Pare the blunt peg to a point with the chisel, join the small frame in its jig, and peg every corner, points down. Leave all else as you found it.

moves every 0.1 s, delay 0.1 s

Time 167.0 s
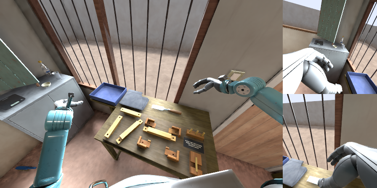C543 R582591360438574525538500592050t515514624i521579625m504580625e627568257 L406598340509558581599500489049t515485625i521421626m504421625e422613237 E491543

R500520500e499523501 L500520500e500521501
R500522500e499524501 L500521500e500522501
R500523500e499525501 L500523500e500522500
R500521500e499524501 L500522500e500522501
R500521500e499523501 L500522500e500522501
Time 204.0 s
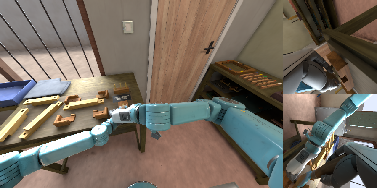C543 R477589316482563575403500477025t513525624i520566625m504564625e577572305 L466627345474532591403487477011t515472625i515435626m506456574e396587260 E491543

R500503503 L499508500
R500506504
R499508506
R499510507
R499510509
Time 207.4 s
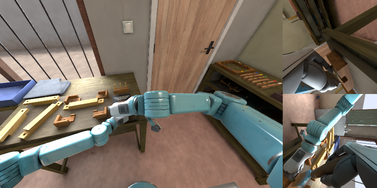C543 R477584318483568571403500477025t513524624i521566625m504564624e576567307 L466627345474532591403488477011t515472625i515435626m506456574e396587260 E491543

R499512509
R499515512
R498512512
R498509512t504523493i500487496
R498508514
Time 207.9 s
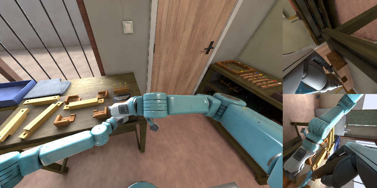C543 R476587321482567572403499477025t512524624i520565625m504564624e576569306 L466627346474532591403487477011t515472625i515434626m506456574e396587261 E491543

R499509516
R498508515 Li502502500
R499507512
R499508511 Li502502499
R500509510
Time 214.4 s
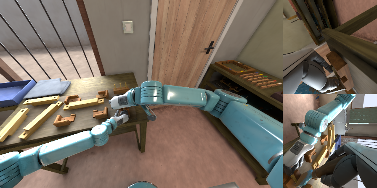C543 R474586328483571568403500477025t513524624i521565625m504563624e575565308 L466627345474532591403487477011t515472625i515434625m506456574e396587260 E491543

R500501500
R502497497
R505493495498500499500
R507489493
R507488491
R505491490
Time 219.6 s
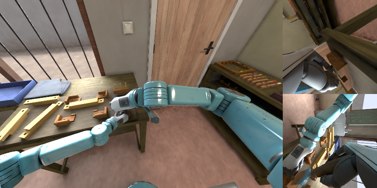C543 R476583324483570569403500476024t514523624i521563624m504561623e576564309 L465627346474532591404487477011t515472625i515434626m506456574e396587261 E491543

hold
Li501500500
Rt507523494
Li501498501
R501501501
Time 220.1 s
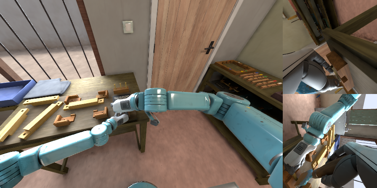C543 R477587326482567572403500477024t511524624i520564625m504562624e578567306 L466627345474532591403487477010t515472625i515436625m506456574e396587260 E491543

R501495500494500498500
R500489499493500498500
R500485497493500498500 Li501497500
R499484499492500498500
R498486507492500498500 Li501496501
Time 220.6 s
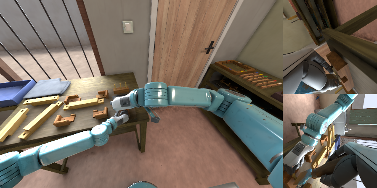C543 R477583325483571569403500477024t514524624i521564625m504562624e577564307 L466627345474532591403487477010t515472625i515436625m506456574e396587260 E491543

R497491511493500498500
R497499511
R498506510
R499510510 Li501496501
R498514512
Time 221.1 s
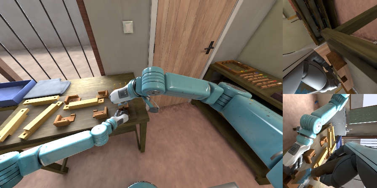C543 R476580328485577562403500476024t515524625i521564625m504561624e575559310 L466627346474532591404487477011t515472625i515435626m506456574e396587260 E491543

R498517515
R498519516499501499500
R499520515 Li502497500
hold
Li502498500
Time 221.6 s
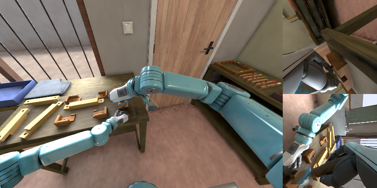C543 R475580330485577562403500476024t515523625i521564625m504561623e574559311 L465627346474532591404487477011t515472625i515434626m506456574e396587261 E491543

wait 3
Li501499500
hold
hold
R502515510
R503510505501501500500
R503505500 Li502500501
R504501497501500500500
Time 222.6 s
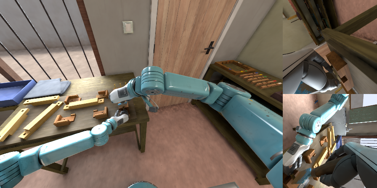C543 R476580328485577562403500477024t515524624i521564625m504561623e575559310 L466627345474532591403487477011t515472625i515435625m506456574e396587260 E491543

R502502499502500500500
R500503501504500501500
R500503501 Li501497501
Rt501523493
hold
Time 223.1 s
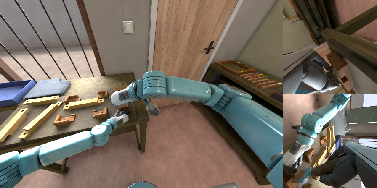C543 R477580327485574565403500477024t516524625i521565625m504562624e576561309 L466627345474532591403487477010t515472625i515436625m506456574e396587260 E491543

hold
R502507497504500501500
R505513490507500502500 Li501497501
R506516485509500502500
R505516487509500502500
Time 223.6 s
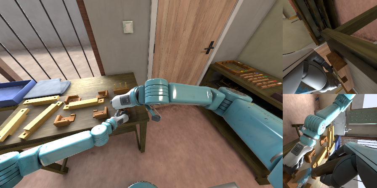C543 R478583324483570569403500477024t515524624i521565625m504562624e577563308 L466627345474532591403487477011t515472625i515435626m506456574e396587260 E491543

R502512493 Li501496500
R501508499503500500500
R499506503
R499505506
R498500512497501499500
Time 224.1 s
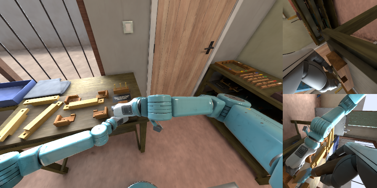C543 R478586321482564574403500476024t514524624i521565625m504562624e579569305 L466627345474532591403487477011t515472625i515435625m506456574e396587260 E491543

R497495517494501498500
R496492521492501498500 Li502497501
R496492521492501498500
R498496515495500498500
R499501509498500499500
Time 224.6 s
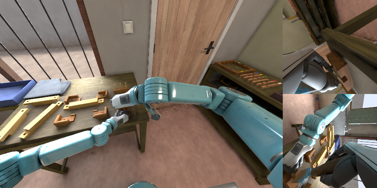C543 R477582326484572567403500477024t515524624i521565625m504562624e577563308 L466627345474532591403487477011t515472625i515435625m506456574e396587260 E491543

R500504506
hold
hold
R501511499504500501500
R503517493507500501500
R504520490509501501500e507518492
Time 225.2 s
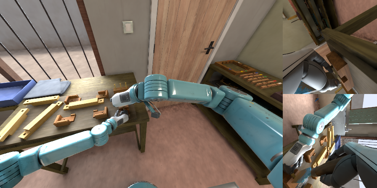C543 R477582326483572567403500476024t515524624i521565625m504562624e577563308 L466627345474532591403487477011t515472625i515435625m506456574e396587260 E491543

R503521491509501502500e506519491
R503522493508501502500e506520490
R503522495507501501500 Li501497502
R502521496507500501500
R502520496506500501500 Li501497501
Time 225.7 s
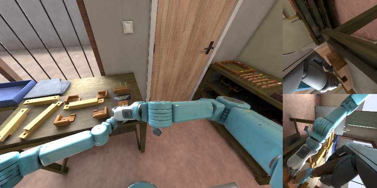C543 R479589319481560578403500477024t514524624i521565625m504562624e580572304 L466627346474532591403487477011t515472625i515435625m506456574e396587260 E491543

R502515500
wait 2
R500506506
hold
R500507507t504523493
R499509508497501498500
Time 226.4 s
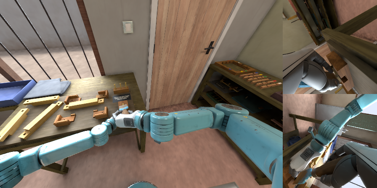C543 R479593317480554582403499476024t513524624i521565625m504562624e581577301 L466627345474532591403487477011t515472625i515435626m506456574e396587260 E491543

R499511509
R499512510496501498500 Li501496500
R500513510
hold
hold
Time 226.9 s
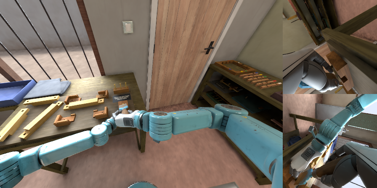C543 R479594318480554582403500476024t512524624i520564625m504562624e581577301 L466627346474532591404487477011t515472625i515434625m506456574e396587261 E491543

hold
R499509512495501498500
R499508515
R499501514
R500492511494501497500
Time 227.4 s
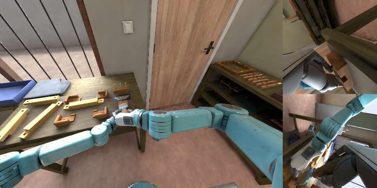C543 R479594319480554581403499476024t512524624i520564625m504562624e581577301 L466627346474532591404487477011t515472625i515434625m506456574e396587261 E491543

R499486510493500497500 Li502497501
R500483505494500498500
R502485495494501499500
R503489488495501499500t502523494
R501501491497500499500 Li501497502
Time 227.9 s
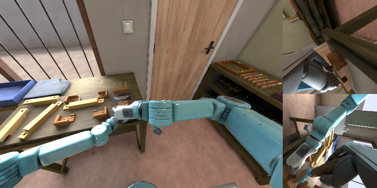C543 R479587319482562577403500477024t515524624i521565625m504562624e580570304 L466627345474532591403487477011t515472625i515435625m506456574e396587260 E491543

R500511498
R500518501
R500521505 Li502496501
R499519512
R497515520
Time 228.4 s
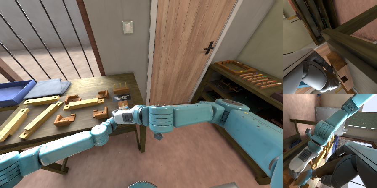C543 R479590317481561577403499476024t511524624i520564625m504562624e580573304 L465627346474532591404487477011t515472625i515435626m506456574e396587261 E491543

R497511522
R498510520 Li501496500
R499510516e501494503
hold
hold
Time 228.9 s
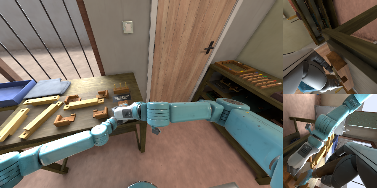C543 R478591322480560578403499476024t511524624i520564625m504562624e580572304 L466627346474532591404487477011t515472625i515434625m506456574e396587261 E491543

hold
R500501510495501497500
R500492511493501497500
R499485511493501498500
R500482506494500498500
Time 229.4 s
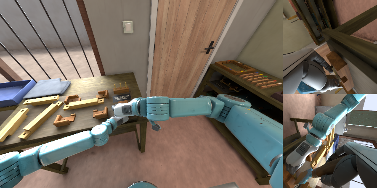C543 R478588324482563575403500477024t513525624i521565625m504563624e580569305 L466627345474532591403487477011t515472625i515435625m506456574e396587260 E491543

R501483497493500498500
R502489491493500498500
R501502493
R501515498
R500523501
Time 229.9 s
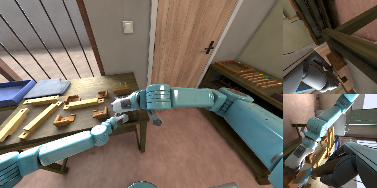C543 R478584322483570570403500477024t514524624i521565625m504562624e578563307 L466627345474532591403487477011t515472625i515435625m506456574e396587260 E491543

R500527506
R499525514
R498522522
R497520528 Li501498501
R497517525
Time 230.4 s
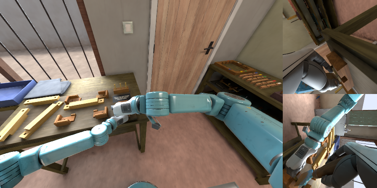C543 R477588324482567572403499476024t511524624i520564625m504562624e579567307 L466627346474532591404487477011t515472625i515434625m506456574e396587261 E491543

R499515518
hold
R501517515 Li502498500
Li502498500
hold
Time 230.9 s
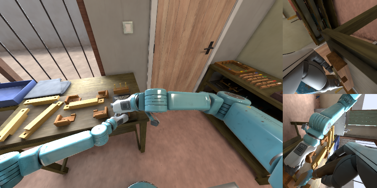C543 R477587326481567572403499476024t511524624i520564625m504562624e578567307 L465627346474532591404487477011t515472625i515434626m506456574e396587261 E491543

R501513514
R501504513 Li501499501
R500496512
R500489508
R502488499
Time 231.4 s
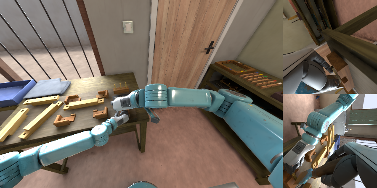C543 R477585327483569570403500476024t513524624i521565625m504563624e578564307 L466627345475532591403488478010t515472625i515436625m506456574e396587260 E491543

R504492486
R505501483
R502513491e503507496 L498508501498499501500i501496500
R500521499e503511495
R500527503e503514494
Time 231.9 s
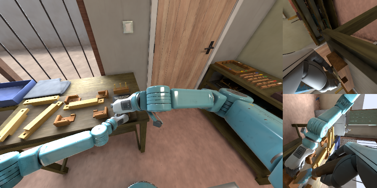C543 R478585321483570570403500476024t513524624i521565625m504562624e579564307 L466627345474532591403487477011t515472625i515435625m506456574e396587260 E491543

R499528510e503512495
R498524519e502506497 Li502498501
R497521528e501502499
R498498499499499500500 L498503504499500500500
Rt508523494 L497503503
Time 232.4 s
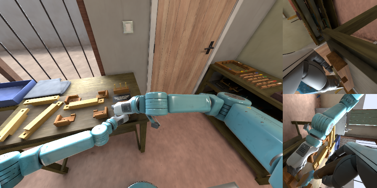C543 R478590325483567572403500477025t509524624i520564625m504564624e579567305 L466627345474532591403487477011t515472625i515434625m506456574e397587260 E491543

Li502499501
hold
R500500501498500500500
R501500500500500500500 L499505500i501500500
R504499501503501500500 L499507500i500500499
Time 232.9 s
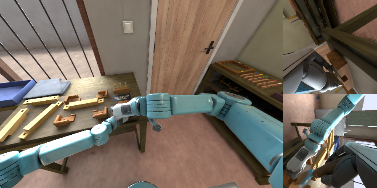C543 R478587320482567572403499476025t512524624i521565625m504563624e579567306 L466627346474532591404487477012t515472625i516434626m506456574e396587260 E491543

R505499501505501501500 L499510499
R504501501504501501500 L499512498498499501500
R501504501503501500500t502522493i499485495 L499513498497499501500i501501500
R500505502503501500500 L499515497496500501500
R500507503501500500500 L498517497
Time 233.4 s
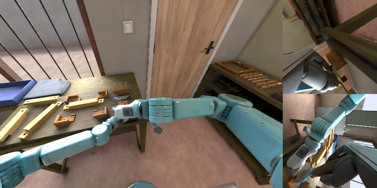C543 R479588320482563576403500477024t515525624i522565625m504563624e580568305 L466627346473532591404487476011t515472625i515434625m506456574e397588260 E491543

R499509507498500499500t500522493 Li501501501
R498510511495501498500
R498512515493501498500
R498514517492501498500t505523494i499487496
R499515519 L499517498
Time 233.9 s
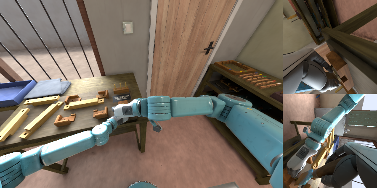C543 R478589322481566573403499476024t511524624i521564625m504563624e580568306 L465628347474531591404488476011t515472625i515434626m506456574e397588261 E491543

R498516520
R498516519
R499515518 Li502501499
R500515516495501497500
hold
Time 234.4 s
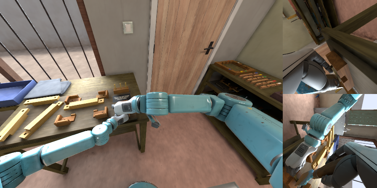C543 R477589326481566573403498476024t511524624i520564625m504563624e580568306 L466628347474531591404488476011t515472625i515435625m506456574e397588261 E491543

hold
hold
R501509507497501498500 L497512498496503502500
R502504504499501498500 L496508499497507502500i502501500
R503500501500501498500 L496504499498509502500
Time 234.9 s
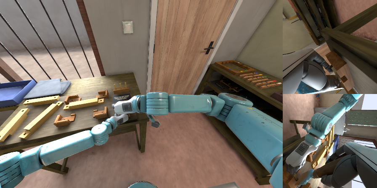C543 R478589326481565574403498476024t512524624i521565625m504563624e580568306 L465627347476531592403487479011t515472625i515434625m506456574e396588260 E491543

R503497496501501499500 L496500499500509502500
R503499491502501500500 L497500499501510501500
R503504487503501500500 L497500498502512500500i501503500
R503507486503500501500t502522493i499485495 L498501497502513500500
R503509486504500501500 L498502497503513500500
